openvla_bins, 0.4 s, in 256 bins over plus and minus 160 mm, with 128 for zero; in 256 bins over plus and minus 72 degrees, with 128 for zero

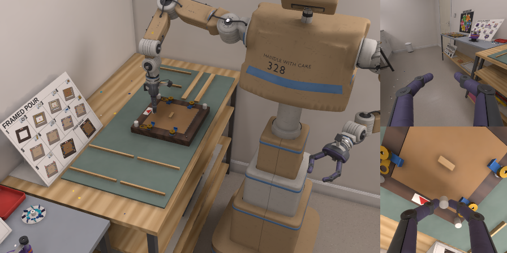R -165 -83 1821, -1 79 61, 16 61 -78, 14, tips 0 -15 146, 0 16 146. L 444 165 1377, -69 62 -38, -70 -44 56, 42, tips 0 30 146, 0 -29 147. Base. Camera 1937, 1 -79 -61

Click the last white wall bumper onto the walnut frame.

186 167 77 128 128 128 0 128 128 128 128 128 128 128 128 128 128 128 128 86 128 128 128 128 128 128 128 128 128
